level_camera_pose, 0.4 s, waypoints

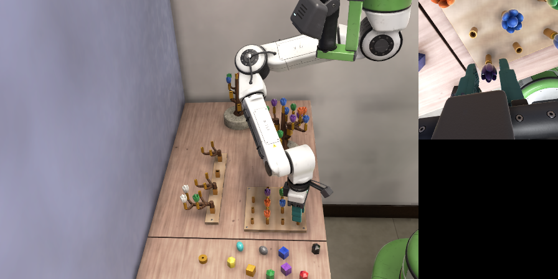R 179 1086 1018, 0 100 0, 36 -1 93, 32. Base. Camera 1149, -6 60 80, 100 10 0
R545771505500600500536499593032 B500500500

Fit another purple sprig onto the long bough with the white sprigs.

R545771505500600500536500593000
